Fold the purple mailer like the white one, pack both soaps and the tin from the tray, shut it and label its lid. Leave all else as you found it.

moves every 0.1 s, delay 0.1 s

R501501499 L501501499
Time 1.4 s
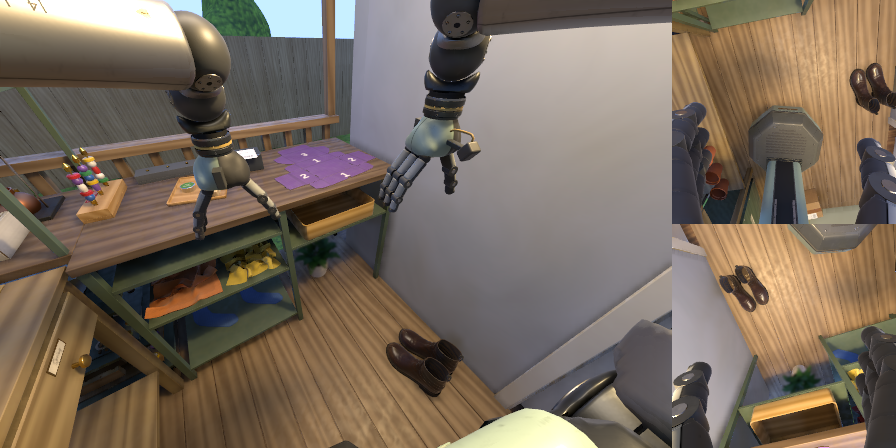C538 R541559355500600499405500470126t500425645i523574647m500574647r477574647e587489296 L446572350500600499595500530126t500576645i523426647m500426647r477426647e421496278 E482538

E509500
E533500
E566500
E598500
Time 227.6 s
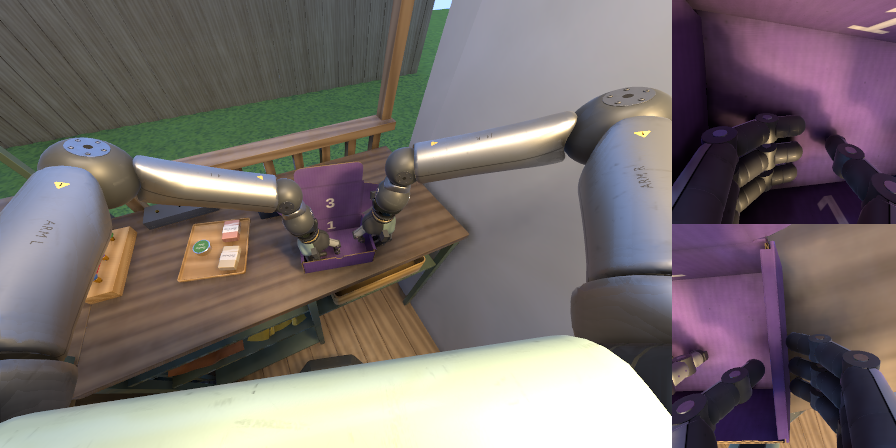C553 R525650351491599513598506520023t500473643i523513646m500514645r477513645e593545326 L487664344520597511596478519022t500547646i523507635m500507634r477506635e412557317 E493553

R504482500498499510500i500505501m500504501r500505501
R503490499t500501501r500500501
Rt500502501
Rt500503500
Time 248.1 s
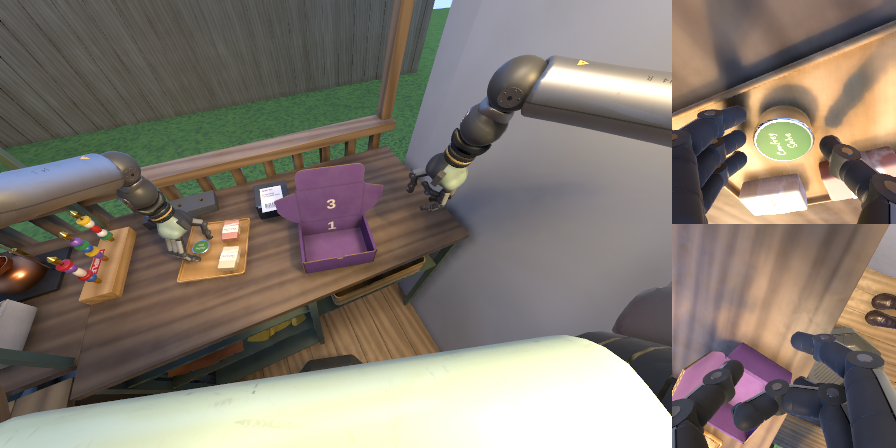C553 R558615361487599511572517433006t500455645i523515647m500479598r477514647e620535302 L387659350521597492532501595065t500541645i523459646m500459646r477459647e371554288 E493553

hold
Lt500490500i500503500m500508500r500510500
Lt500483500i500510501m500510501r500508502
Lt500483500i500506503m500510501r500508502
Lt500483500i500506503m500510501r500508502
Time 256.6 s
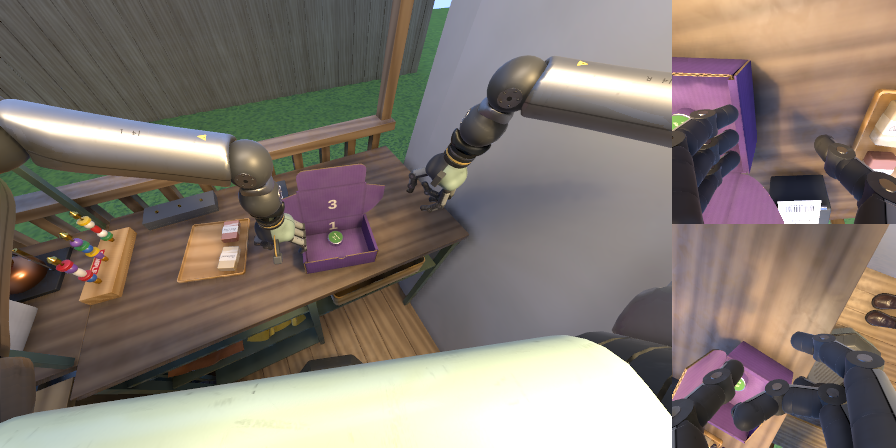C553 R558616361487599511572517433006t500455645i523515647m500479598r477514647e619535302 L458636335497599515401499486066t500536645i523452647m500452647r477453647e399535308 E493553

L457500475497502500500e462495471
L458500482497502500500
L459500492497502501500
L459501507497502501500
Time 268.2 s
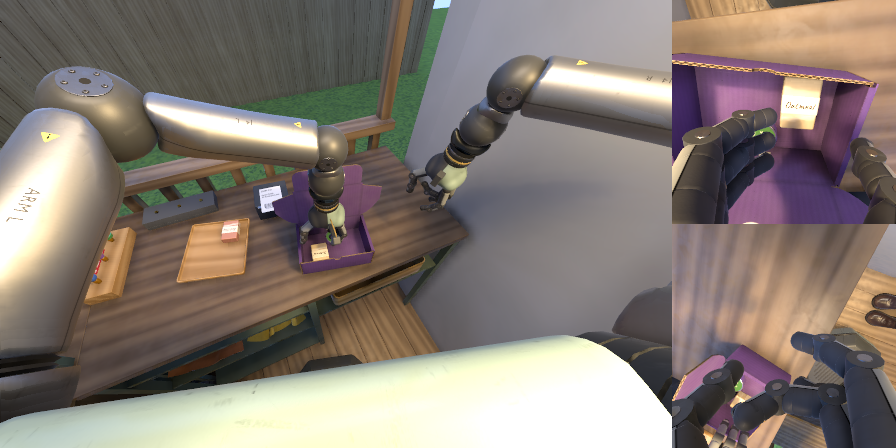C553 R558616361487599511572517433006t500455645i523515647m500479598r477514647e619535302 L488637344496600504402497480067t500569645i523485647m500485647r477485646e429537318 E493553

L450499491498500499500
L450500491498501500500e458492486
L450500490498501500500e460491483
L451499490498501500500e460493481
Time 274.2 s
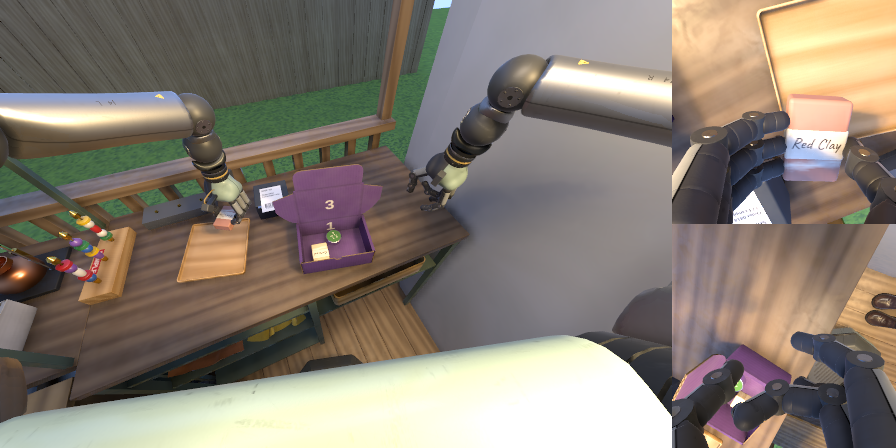C553 R558615361487599511572517433006t500455645i523515647m500479598r477514647e620535302 L422635360496600493402497522046t500559645i523495641m500495641r477496641e393535305 E493553

L527501474499532500500e504488499
L527501475499531500500e506489500
L528501474500532500500e507488500
L527500474500532500500e507488500
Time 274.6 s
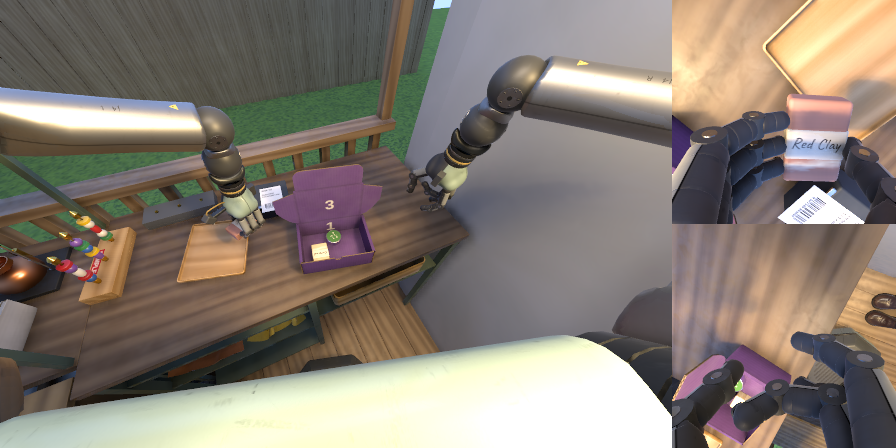C553 R558616361487599511572517433006t500455645i523515647m500479598r477514647e620535302 L434635349492600495424497565046t500559645i523495641m500495641r477496641e394531305 E493553

L527500474500531500500e509488501
L528500476500531500500e511489502
L529501482500531500500e516490505
L531501490500531500500
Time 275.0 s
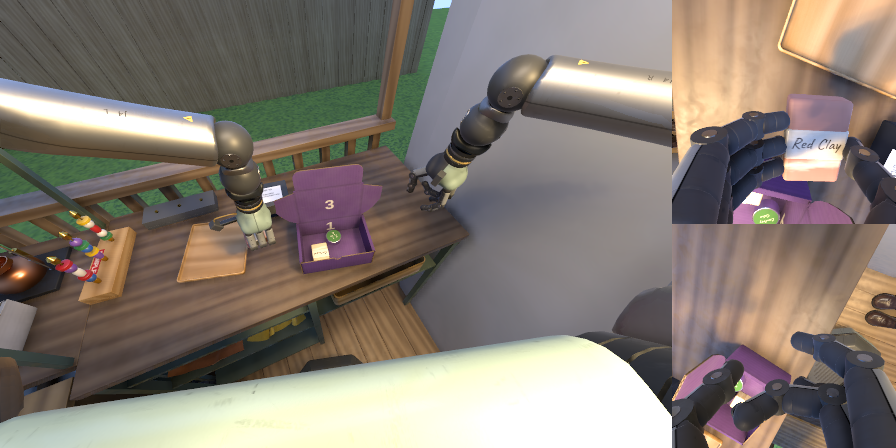C553 R558615361487599511572517433006t500455645i523515647m500479598r477514647e620535302 L446635339491600499463497593046t500559645i523495641m500495641r477496641e398527305 E493553

L534501498500532500500
L536501503500532500500
L535500505500531500500
L536500505500531500500
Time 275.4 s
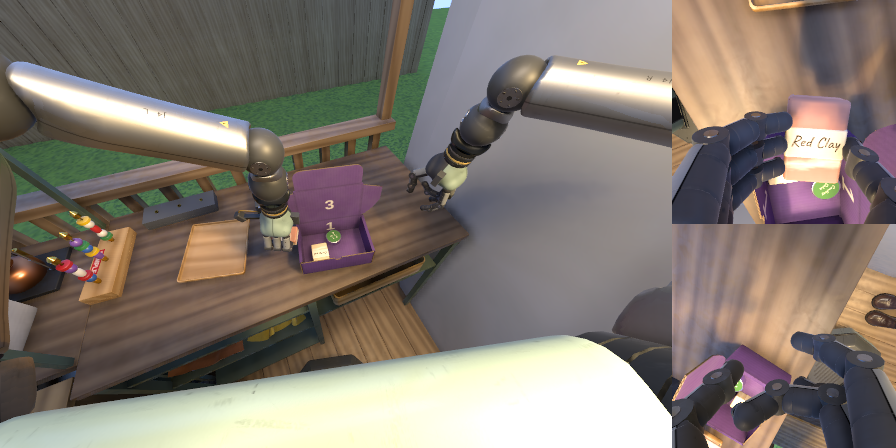C553 R558616361487599511572517433006t500455645i523515647m500479598r477514647e619535302 L461635339491600504511497599046t500559645i523497640m500495641r477496641e409525310 E493553

L535501505500531500500e531491505
L535501505501532500500
L535500505501532499500
L535500505500531499500
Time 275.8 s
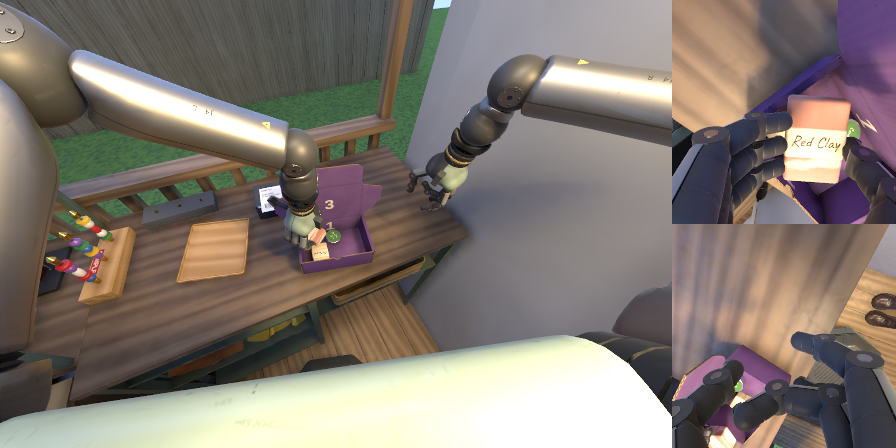C553 R558615361487599511572517433006t500455645i523515647m500479598r477514647e619535302 L477635342494600507556497583046t500559645i523497640m500495641r477496641e423523313 E493553

L535501505500531500500
L535501505501532500500
L535501505501532500500
L532500504501529500500e529493497
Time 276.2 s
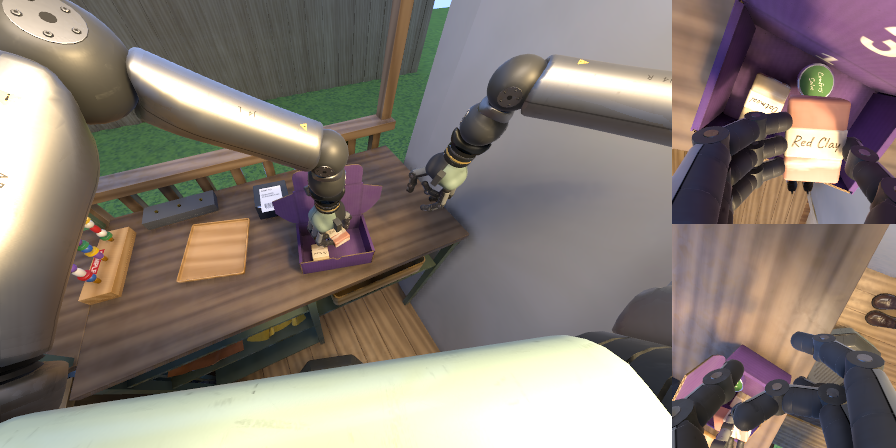C553 R558615361487599511572517433006t500455645i523515647m500479598r477514647e619535302 L493635344498600509588498547046t500559645i523497640m500495641r477496641e435523314 E493553

L519500502500518500500
L506500500500506499500
hold
hold
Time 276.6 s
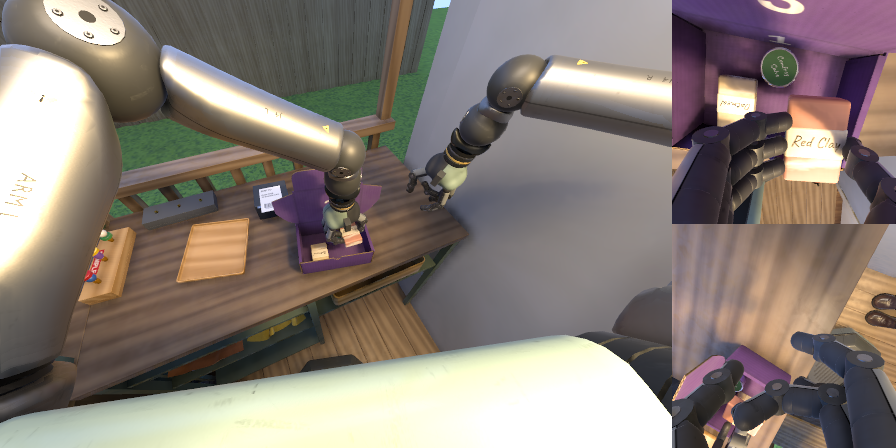C553 R558615361487599511572517433006t500455645i523515647m500479598r477514647e619535302 L500636345500600509596497527046t500559645i523497640m500495641r477496641e443522314 E493553

hold
hold
L505511500500505500500
L509521501500509500500
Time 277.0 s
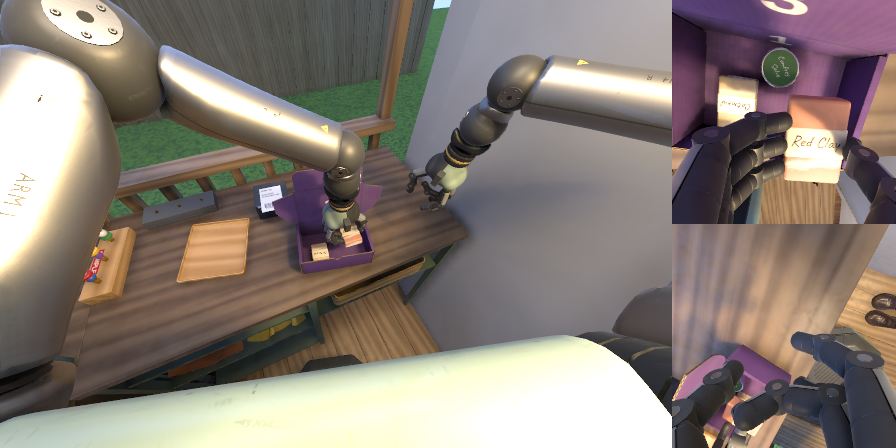C553 R558615361487599511572517433006t500455645i523515647m500479598r477514647e619535302 L501636346500600509596497526046t500559645i523497640m500495641r477496641e443522314 E493553

L506516501501507500500
hold
L499500499
hold
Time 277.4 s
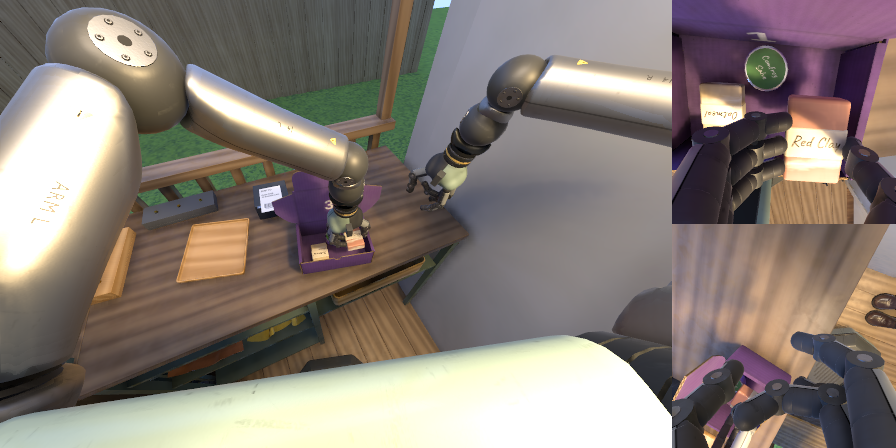C553 R558616361487599511572517433006t500455645i523515647m500479598r477514647e619535302 L503641346501600509598497518046t500559645i523497640m500495641r477496641e446526314 E493553

L499501498
L496507498
L493514499
L494522499e495518506
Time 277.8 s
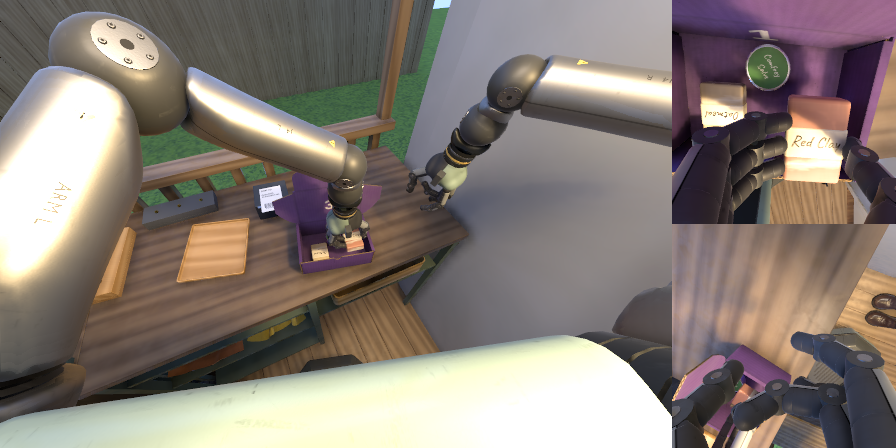C553 R558615361487599511572517433006t500455645i523515647m500479598r477514647e619535302 L502643346501600509598497518046t500559645i523497640m500495641r477496641e446526315 E493553

L497527499e496524507
L498527499e502520505
L499524499500500500500e504515503
L500518499e501515503
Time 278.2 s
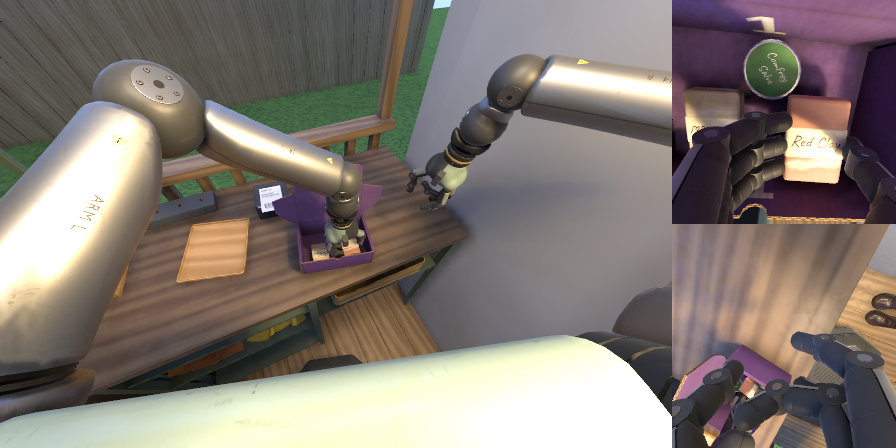C553 R558615361487599511572517433006t500455645i523515647m500479598r477514647e619535302 L501654346501600509598497518046t500559645i523497640m500495641r477496641e445536317 E493553

L499514498e499511502
L499507499e499505501
Le499499500
L499503500i500506497
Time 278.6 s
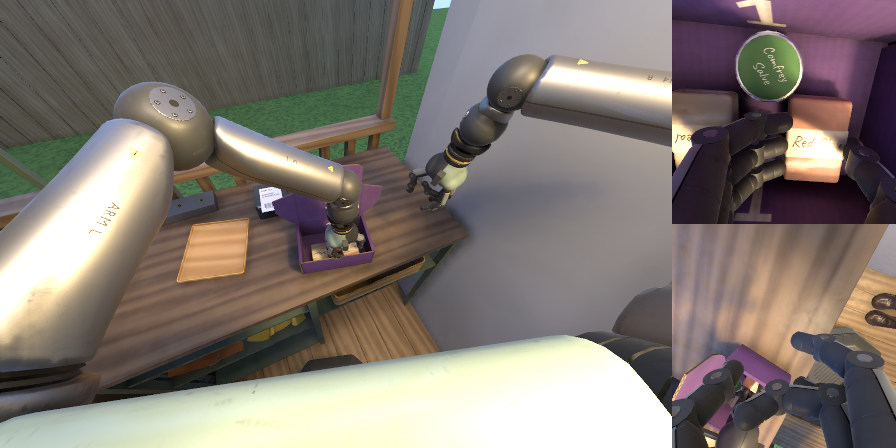C553 R558615361487599512572517433006t500455645i523515647m500479598r477514647e619535302 L501659346501600510598497518046t500560645i523498639m500496641r477496641e446541319 E493553

Li500506498
Lt500498501i500490505m500490504r500490504
Lt500508500i500486506m500487505r500487505
Lt500509499m500486505r500487505
Lt500511498i500486504m500488502r500489502
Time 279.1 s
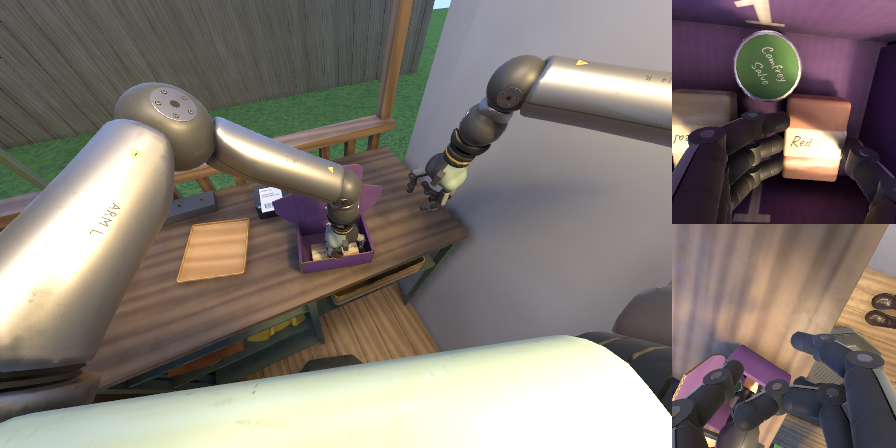C553 R558616361487599511572517433006t500455645i523515647m500479598r477514647e619535303 L501659346501600510598497518053t500561645i523492642m500490644r477490643e446542319 E493553

Lt500500499i500494503m500497501r500497501
Lt500494500i500500501m500502500r500501500
Lt500492501i500504500m500504500r500504500
Lt500494501i500504500m500504500r500503501
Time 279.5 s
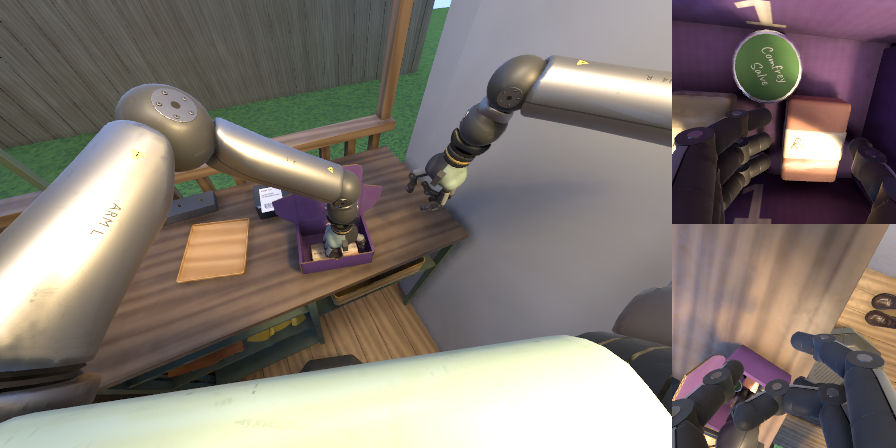C553 R558615361487599511572517433006t500455645i523515647m500479598r477514647e619535302 L501659346501600509598497518067t500566644i523481646m500481646r477482646e445542319 E493553

Li500503500
L499501499
Lt500499500r500501500
Lt500501500
Lt500504500
L499499499t500506500
L500490499t500502500
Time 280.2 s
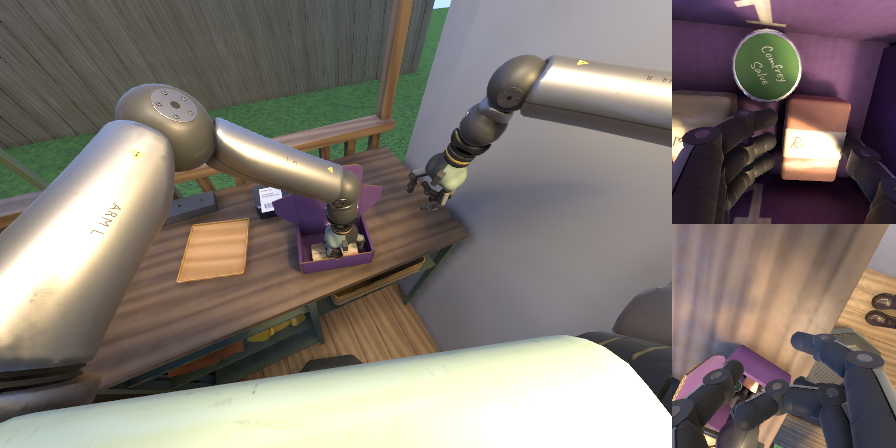C553 R558615361487599511572517433006t500455645i523515647m500479598r477514647e619535302 L501659346501600509598497518059t500562645i523485646m500485646r477485647e445542319 E493553

L502478499t500497500
L500467499t500495500
L496460498
L492456497t500497500
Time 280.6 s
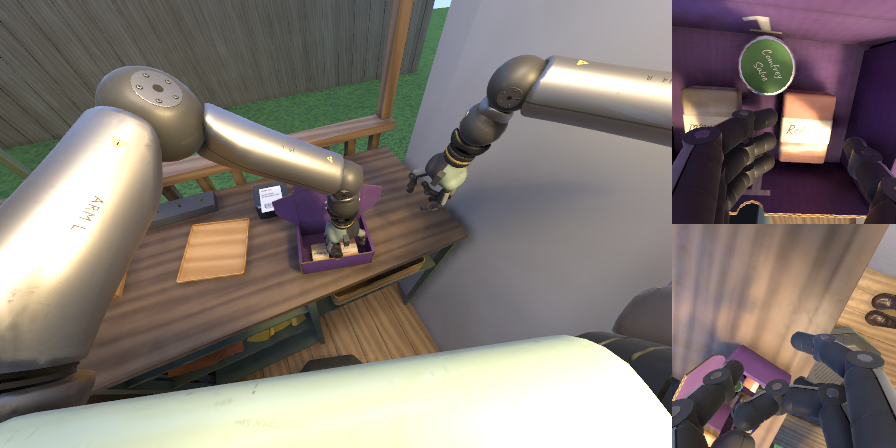C553 R558616361487599511572517433006t500455645i523515647m500479598r477514647e619535302 L501650346501600509598497518059t500562645i523485646m500485646r477485647e444536318 E493553

L489460497
L492475498
L496492498
L499501499
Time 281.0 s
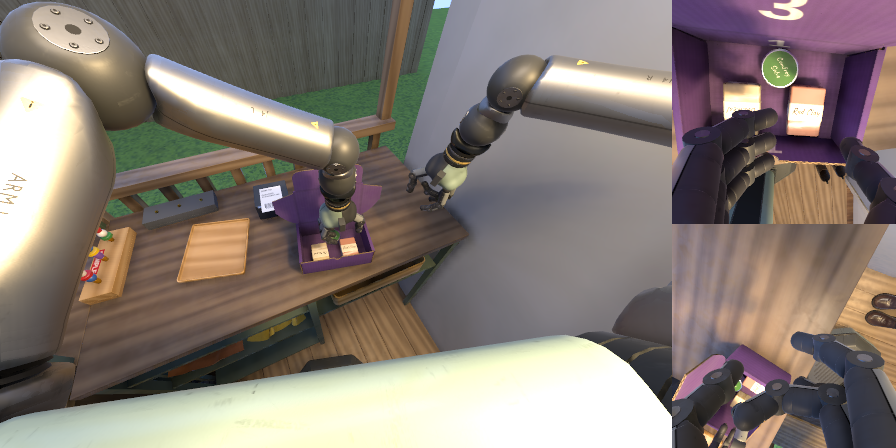C553 R558615361487599511572517433006t500455645i523515647m500479598r477514647e619535302 L498634346501600510598497518057t500560645i523485646m500485646r477485647e438525315 E493553

hold
hold
hold
R487498505496510504500t500503500i500504500m500526541r500505500 L487484496499489498500t500489500i500496500m500496500r500496500
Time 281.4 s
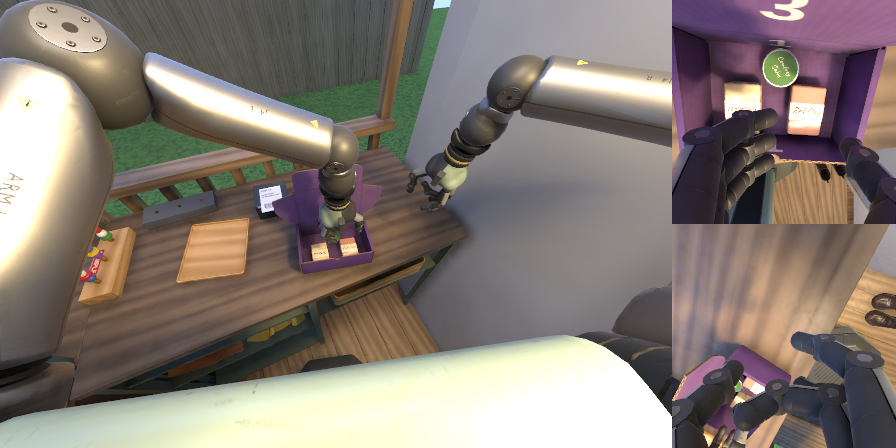C553 R558616361487599511572517433006t500455645i523515647m500479598r477514647e619535302 L498634345501600509598497518057t500560645i523485646m500485646r477485647e438525315 E493553

R475496513491520509500t500507500m500540549 L474467493498478496500t500485500
R470496516489523510500t500510500r500504500 L468461493497473495500t500483500
R470496516489522510500t500512500 L469463493497473495500t500485500
R472496515490523511500t500512500m500510504 L471468495497474494500t500488500e462485484
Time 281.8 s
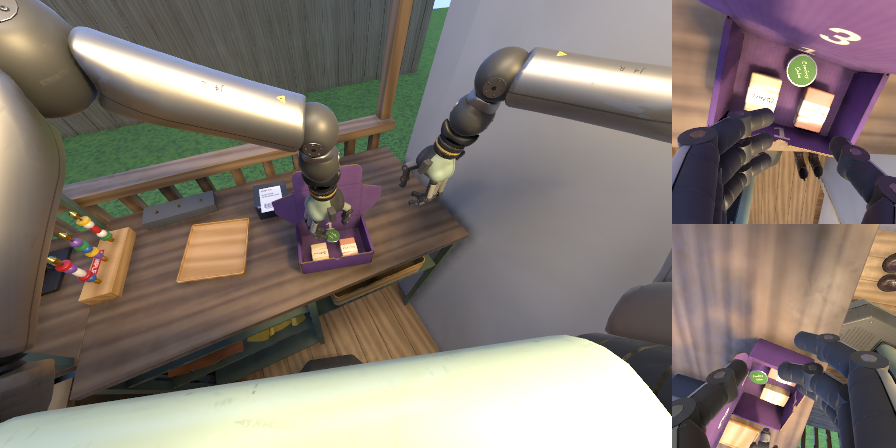C553 R550614366479598505553515417031t500460645i523518647m500509643r477519647e614535308 L490623343504600507590494544048t500548645i523482646m500482646r477482647e425519312 E493553

R474496515490523511500t500512500 L472475499496474493500t500488500e463490484
R474496515490522511500t500512500 L472487505495474492500t500488500
R474497514490521510500t500503499i500498499m500499499r500498499 L471496511495473491500t500488500
R483499508494513506500t500511497i500493498m500494498r500493498 L470501514495472490500t500488500
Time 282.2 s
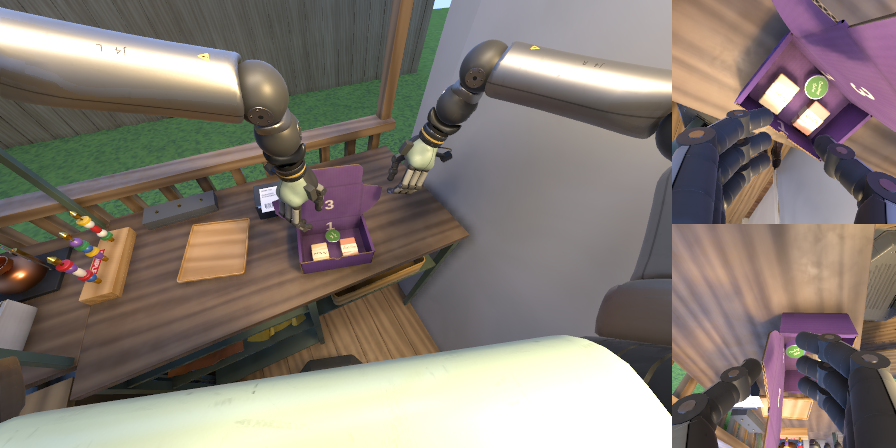C553 R537612373464593499519506402028t500473645i523519647m500519647r477519647e608538314 L478612344511599505564489576035t500534645i523481646m500482646r477481647e407517306 E493553

R493500502t500502500i500500499m500501500r500501500 L470501514495473490500t500497499i500501500m500501500r500501499
Rt500504501m500502501r500502501 L471501512495473490500t500489497i500506499m500506499r500506498
R501500498500500500500t500504499i500501500m500499500r500500499 L472501511495473490500t500498500i500499500m500499500r500499500
Rt500513495i500494498m500494498r500494498 L471500512496472490500t500496501
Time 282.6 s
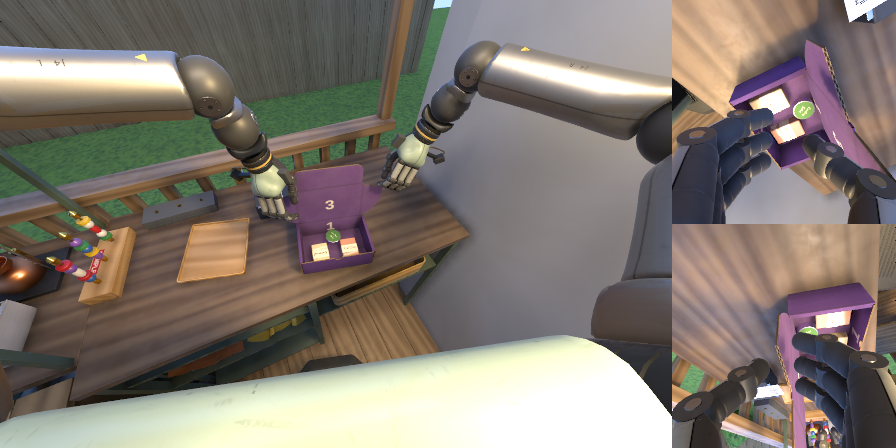C553 R533612375459591498508501400022t500478644i523517646m500517646r477517646e607539315 L466612350524597504526489596025t500525644i523483646m500483646r477483646e392524300 E493553

Rt500500501i500501501m500501500r500501500 L471501513496472490500t500497500i500499500m500500499r500499500
Rt500498502 L471501513495473490500t500488496i500506498m500506498r500506498e477511483
R499500498 L474501511496475491500t500499500i500499500m500499500r500499500e481508484
R500500498t500497501 L484500507498484495500i500498501m500497501
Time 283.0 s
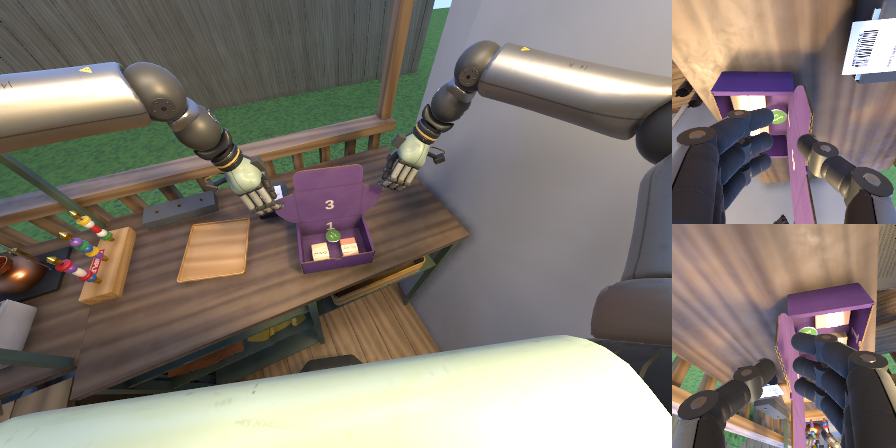C553 R534612375459591498508501400016t500482644i523517646m500517646r477517646e607539316 L454611356536593510483496598018t500519644i523483646m500484645r477483646e379532293 E493553

L495501501499495498500
Ri500501500 Lr500498501
L501501499
hold
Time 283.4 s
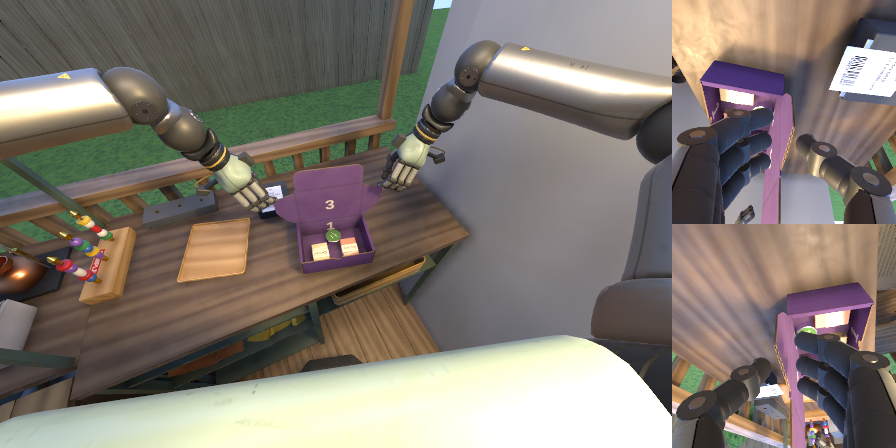C553 R534611375459591498508501400021t500480645i523518647m500518646r477518646e607539316 L450611358539591513469500595021t500520645i523482647m500481646r477481646e376533290 E493553

hold
R496507499500501500500 L504508500500497500500
R493515499500503500500 L508515501500494500500
R492519499500503500500e493502505 L509517502500492500500
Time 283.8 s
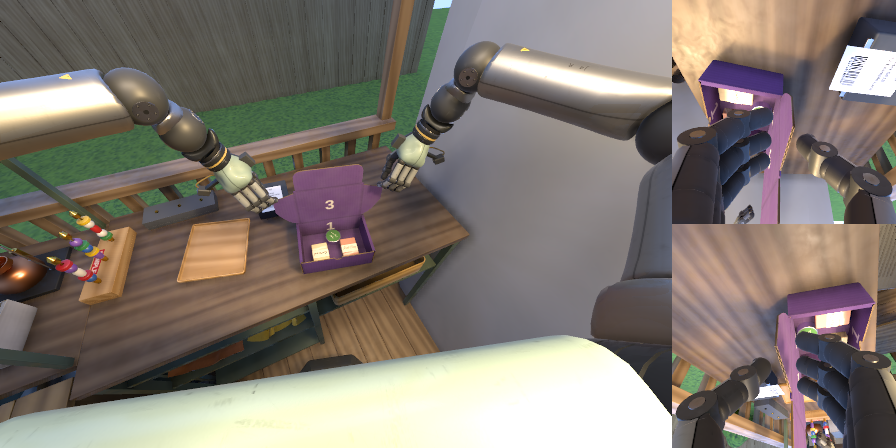C553 R533613376459591498507501400021t500479645i523519647m500518646r477518646e607540316 L451613359538591514467500594022t500520645i523481647m500481646r477481647e376534291 E493553

R492518499499503500500e494503505 L510517502500492500500
R492517499500503500500e494505505 L510517502500493500500
R493517498500504500500 L508516501499492500500
R495510496500509500500 L506510499500489500500
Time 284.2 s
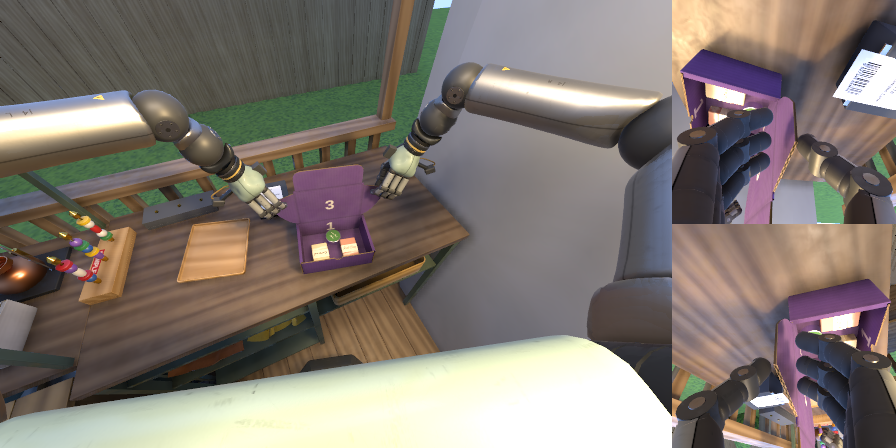C553 R529620375459591499502500400021t500479645i523519647m500518646r477518646e605543317 L455620360537591518457500590022t500520645i523481647m500481646r477481647e378538294 E493553

R497503495500515500500 L505504497500486500500
R498500493500517500500 L504500495500484500500
R499500493500518500500 L503500495500483500500
R499500494500518500500 L502500496501484500500
